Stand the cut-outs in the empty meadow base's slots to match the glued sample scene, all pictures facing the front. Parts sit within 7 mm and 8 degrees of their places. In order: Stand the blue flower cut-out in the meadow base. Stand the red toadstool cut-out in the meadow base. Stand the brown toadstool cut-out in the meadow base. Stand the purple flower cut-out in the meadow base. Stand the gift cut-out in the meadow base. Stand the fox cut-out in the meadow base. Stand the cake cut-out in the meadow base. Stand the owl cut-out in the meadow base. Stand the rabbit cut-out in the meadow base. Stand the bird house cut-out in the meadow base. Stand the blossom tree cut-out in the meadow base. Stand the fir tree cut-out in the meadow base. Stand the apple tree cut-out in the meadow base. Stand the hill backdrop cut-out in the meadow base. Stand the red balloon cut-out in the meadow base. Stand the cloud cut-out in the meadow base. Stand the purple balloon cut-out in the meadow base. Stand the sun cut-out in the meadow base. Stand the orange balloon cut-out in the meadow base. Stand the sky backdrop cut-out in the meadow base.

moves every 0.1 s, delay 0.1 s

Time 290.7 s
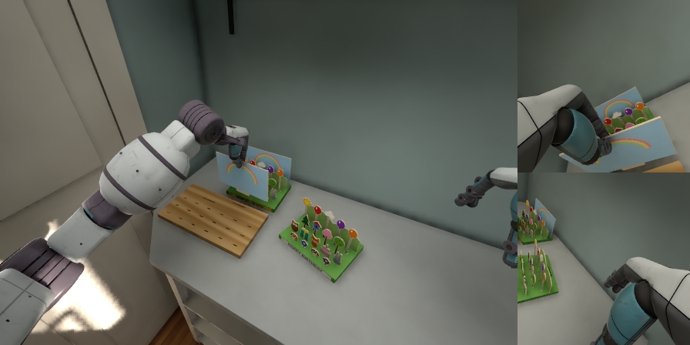C538 R608587325501600500514500599119t521486652i530630654m506630655e665539201 L482607412506599515464516408000t521451653i525434655m509445580e391605311 E507537

L551478484499505501500
L553481483500504501500
L554482483500504500500
L553483483500504500500
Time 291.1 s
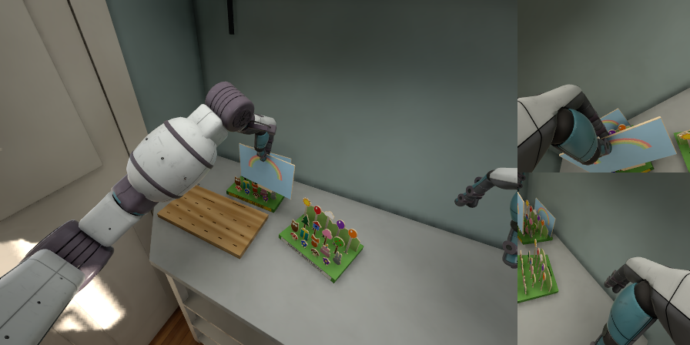C538 R608587325501600500514500599119t521486652i530630654m506630655e665539201 L503597405506599513458515410000t521451653i525434655m509444578e404602319 E507537

L553484483499505500500
L554487483499505500500e538491515
L554490483500504500500
L554497483500504500500
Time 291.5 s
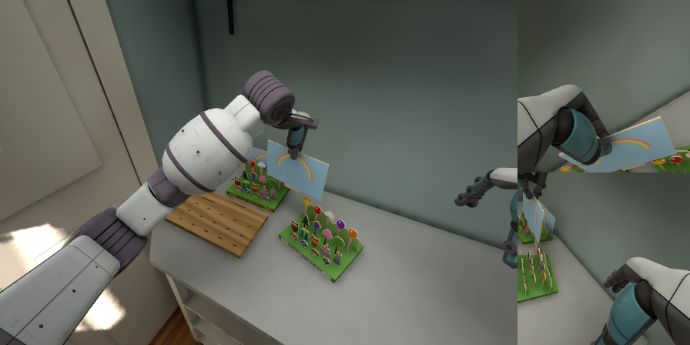C538 R608587325501600500514500599119t521486652i530630654m506630655e665539201 L525590398507599512452514413000t521451653i525434655m509444578e421599325 E507537

L554505482500505500500
L550517483500505500500
L544530486500504500500
L535541489500504500500e518515492
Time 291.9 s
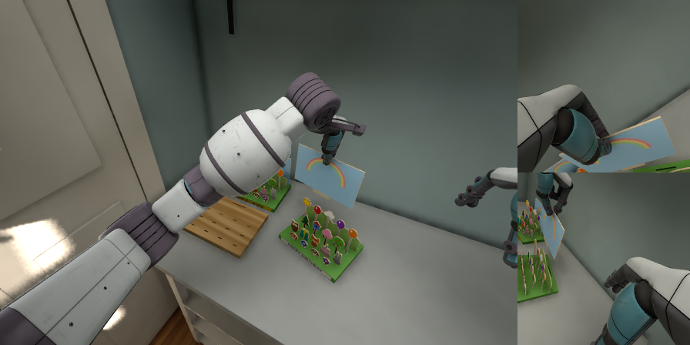C538 R608587325501600500514500599119t521486652i530630654m506630655e665539201 L547592390507599512447513416000t521451653i525434655m509444578e436599327 E507537

L525547492500504500500
L514547495500504500500
L507543497500504500500
L503533499
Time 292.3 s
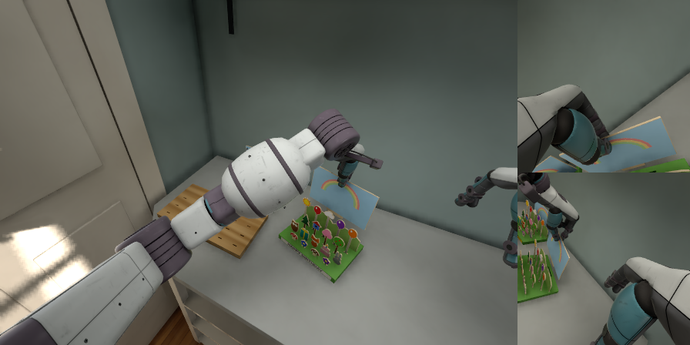C538 R608587325501600500514500599119t521486652i530630654m506630655e665539201 L559611387506599511442512420000t521451653i525434655m509444578e442606323 E507537

L501524500500501499500
L500515500
L500507500
hold
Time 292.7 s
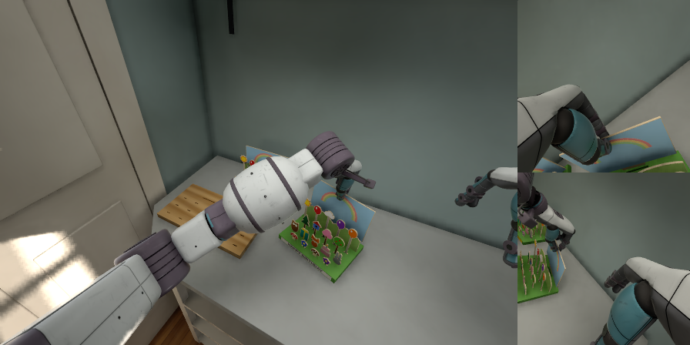C538 R608587325501600500514500599119t521486652i530630654m506630655e665540201 L560622386507599510440513421000t521451653i525434655m509444578e441611319 E507537

Lt503485494
hold
L500501500
L500503501499499500500
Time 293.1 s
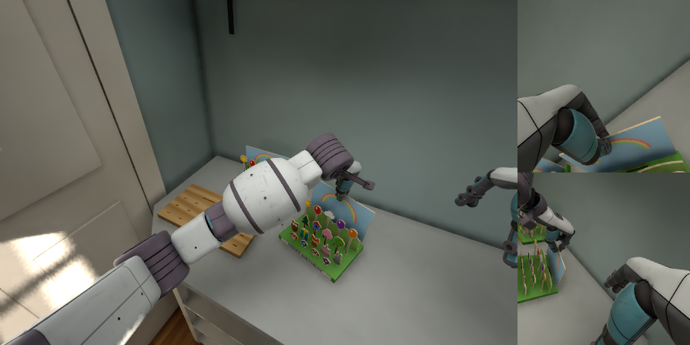C538 R608587325501600500514500599119t521486652i530630654m506630655e665540201 L560622386507599511440513421000t521451653i525434655m509444578e441612319 E507537

L500506501498498500500
L500507501
L500506501499499501500
L500503500
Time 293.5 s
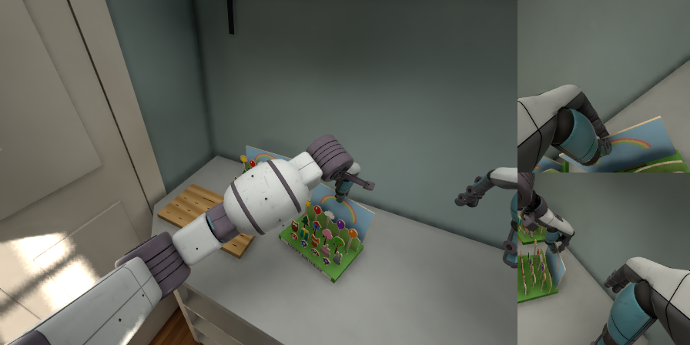C538 R608587325501600500514500599119t521486652i530630654m506630655e665540201 L560625387507599509442511420000t521452652i525434655m509444578e441612318 E507537

L500500500500500500500
hold
hold
L500500500
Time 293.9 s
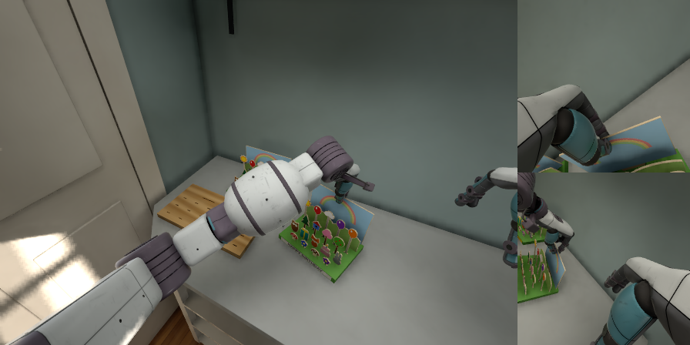C538 R608587325501600500514500599119t521486652i530630654m506630655e665540201 L560625387506599509442511419000t521452652i525434655m509444578e441613318 E507537

L501501500
L501501501
L501501501
L500501501
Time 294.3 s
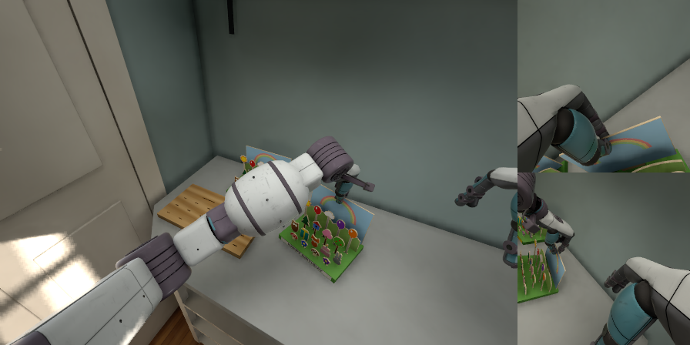C538 R608587325501600500514500599119t521486652i530630654m506630655e665540201 L560626387507599509442511419000t521452652i525434655m509444578e442613318 E507537

L501502500
L500504500
L499505500
L499505500500501499500
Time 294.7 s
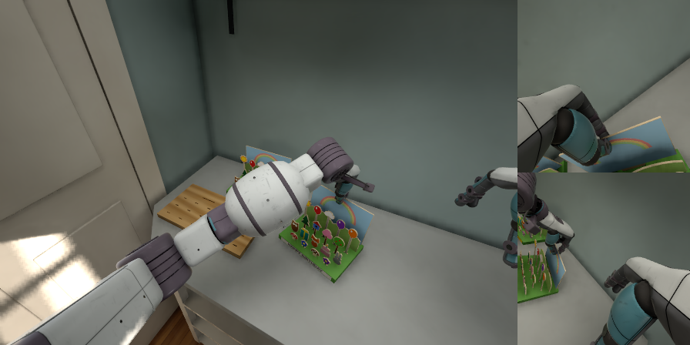C538 R608587325501600500514500599119t521486652i530630654m506630655e665540201 L560627387506599508442511419000t521452652i525434655m509444578e442613318 E507537

L500505500
L500505500e497500500
L500504500
hold
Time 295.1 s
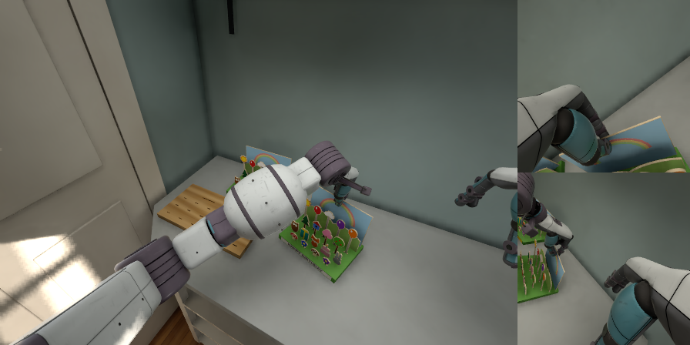C538 R608587325501600500514500599119t521486652i530630654m506630655e665540201 L560629387507599508441511420000t521452652i525434655m509444578e441614317 E507537

hold
Lt503488496i502511496
Lt501495499i501504499
Lt500501500i500499500
hold
L499502500t500501500
Lt500501500i500499500
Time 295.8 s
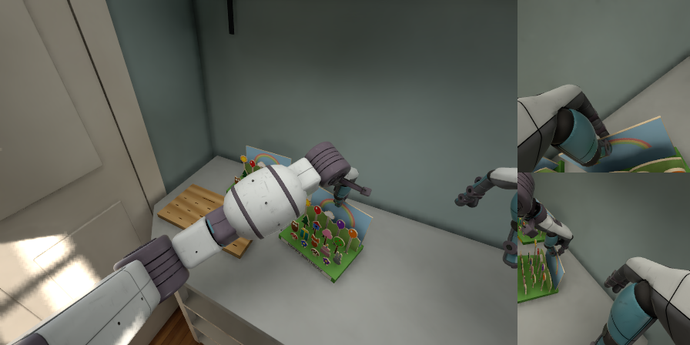C538 R608587325501600500514500599119t521486652i530630654m506630655e665540201 L560629387507599508441511420000t521453653i525432655m509444578e440614318 E507537

Lt500502500i499498500
Lt501507500i499491500m500500502
Lt500511500i498488499m500501509
Lt500513501i498487500m500501506
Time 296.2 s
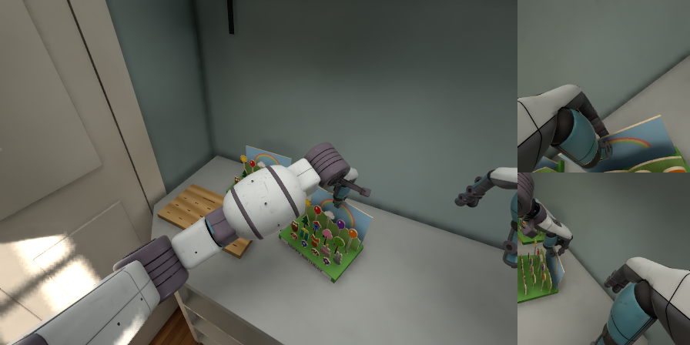C538 R608587325501600500514500599119t521486652i530630654m506630655e665540201 L560630387507599508441511420001t522457653i524428655m509445579e440614317 E507537

Lt500509500i499491500m500501509
Lt500504500m500500507
hold
hold
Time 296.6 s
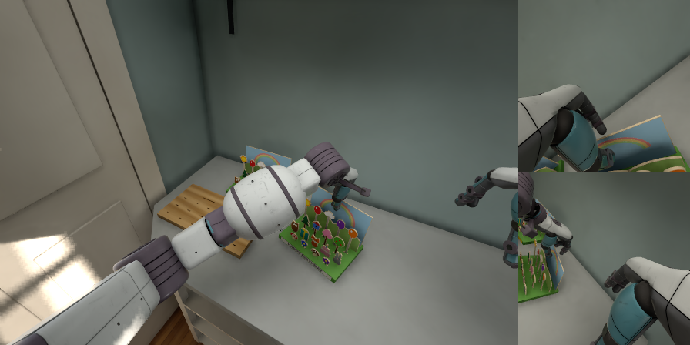C538 R608587325501600500514500599119t521486652i530630654m506630655e665540201 L560630387507599508441511420016t521467653i523417655m509446590e440614317 E507537

Lm500500502
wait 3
L500499500
L500494500
L500488500
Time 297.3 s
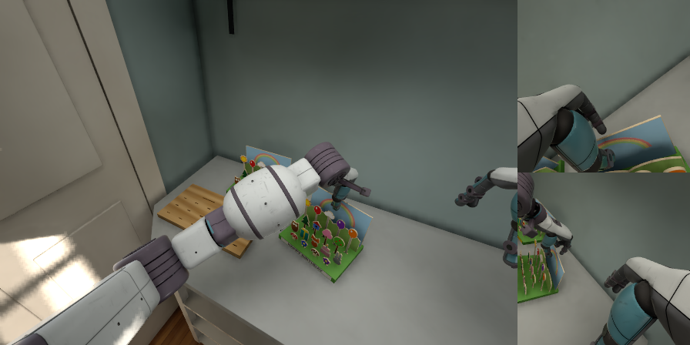C538 R608587325501600500514500599119t521486652i530630654m506630655e665540201 L560629387507599508441511420016t521468653i523416655m509446593e440614317 E507537

L500479500
L500472499
L499464495
L496460489
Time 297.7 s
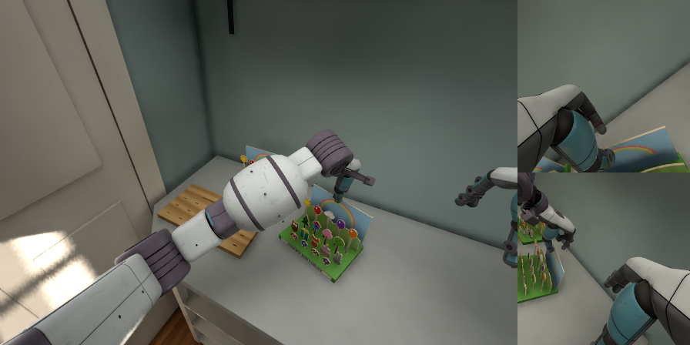C538 R608587325501600500514500599119t521486652i530630654m506630655e665540201 L560621387508599509441511420016t521468653i523416655m509446593e441611320 E507537

L491463477e493490507
L486473464
L485483460
L486489463
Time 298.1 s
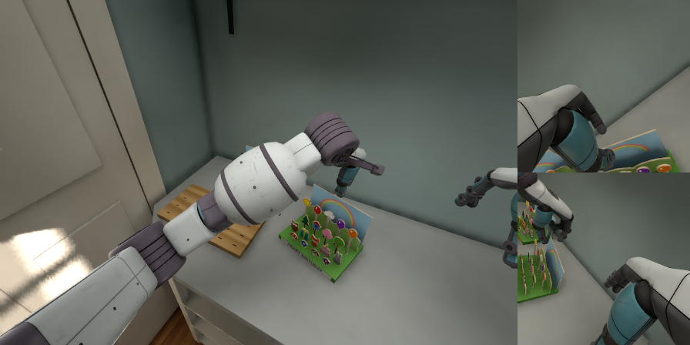C538 R608587325500600500514500599119t521486652i530630654m506630655e665540200 L555606376508599509441512420016t521468653i523416655m509446593e438608322 E507537

L489494470
L492497477
L495498487
hold
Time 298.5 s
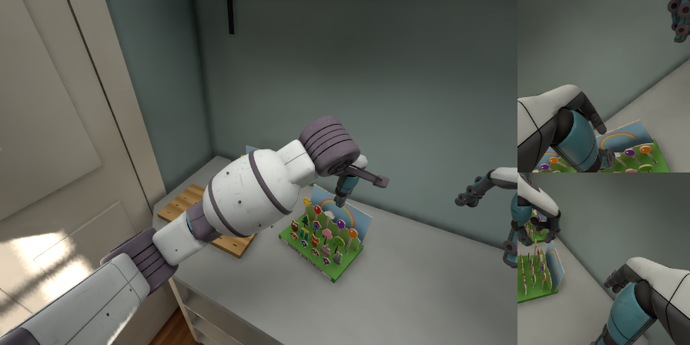C538 R608587325500600500514500599119t521486652i530630654m506630655e665540201 L551603364508599509441512420016t521468653i523416655m509446593e434610320 E507537

hold
hold
hold
hold
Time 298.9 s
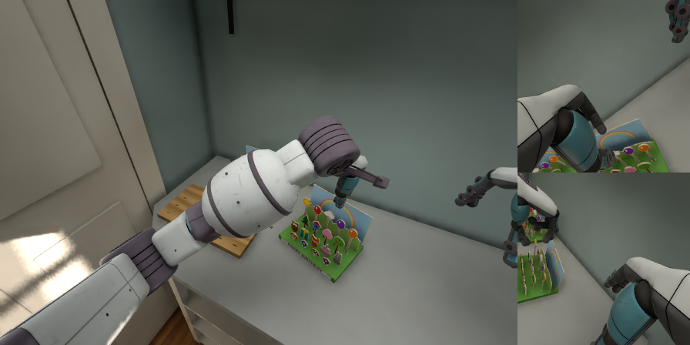C538 R608587325501600500514500599119t521486652i530630654m506630655e665540201 L551603364508599509441511420016t521468653i523416655m509446593e434611320 E507537

hold
hold
hold
hold
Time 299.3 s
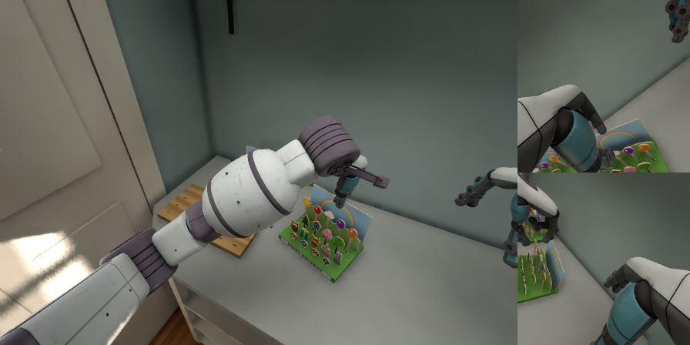C538 R608587325501600500514500599119t521486652i530630654m506630655e665540201 L551603364507599508441511420016t521468653i523416655m509446593e434610320 E507537

hold
hold
hold
hold
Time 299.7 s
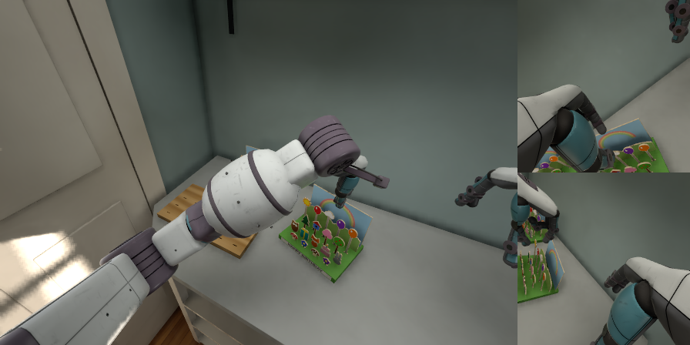C538 R608587325501600500514500599119t521486652i530630654m506630655e665540201 L551603364507599508441511420016t521468653i523416655m509446593e434610320 E507537

done
